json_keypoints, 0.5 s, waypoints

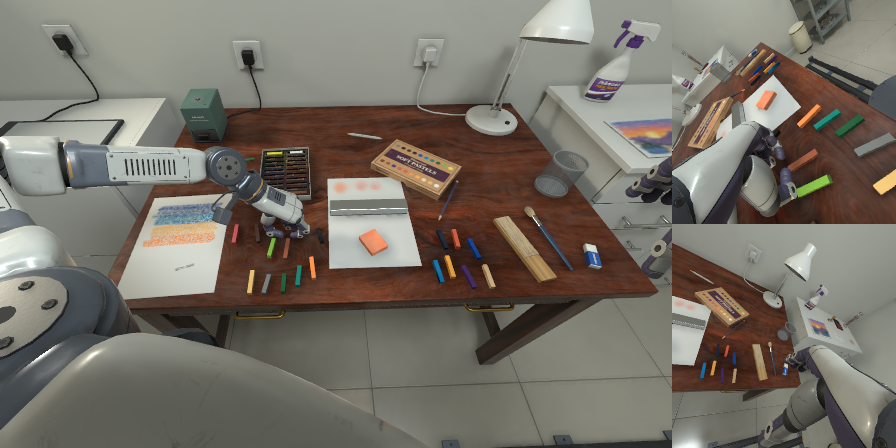R 450 -168 1080, 0 0 -100, 100 0 0, 96, tips 15 -12 123, 21 106 124, 4 106 125, -13 107 122, -28 104 102. L 421 329 772, -2 3 -100, -45 89 3, 6, tips 18 -32 106, 18 -62 108, 6 -43 74, -10 -40 66, -22 -39 60. Base. Camera 117 36 1325, 55 30 -78, 47 -88 0
{"right": {"points": [449.7, -168.0, 1200.3, 391.6, -168.0, 1080.3, 507.6, -168.0, 1080.2], "thumb": [15.0, -12.0, 123.1], "index": [21.1, 105.6, 124.2], "middle": [4.0, 106.3, 125.3], "ring": [-12.5, 106.7, 121.6], "little": [-28.1, 104.4, 102.2]}, "left": {"points": [422.7, 325.4, 891.6, 415.0, 340.6, 772.1, 426.6, 317.5, 771.2], "thumb": [18.1, -31.6, 106.2], "index": [18.2, -61.5, 107.6], "middle": [5.8, -43.3, 74.2], "ring": [-9.7, -40.0, 66.0], "little": [-21.6, -39.1, 60.0]}, "base": [0.0, 0.0, 0.000]}

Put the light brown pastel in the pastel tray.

{"right": {"points": [449.4, -168.1, 1200.4, 391.3, -168.1, 1080.4, 507.3, -168.1, 1080.3]}, "left": {"points": [401.8, 315.9, 872.0, 394.2, 331.0, 752.5, 406.0, 307.8, 751.6], "thumb": [18.1, -30.9, 106.2], "index": [18.7, -61.2, 107.6], "middle": [6.2, -43.5, 74.0], "ring": [-9.7, -40.1, 65.9], "little": [-21.3, -39.5, 59.9]}, "base": [0.1, -0.1, 0.000]}
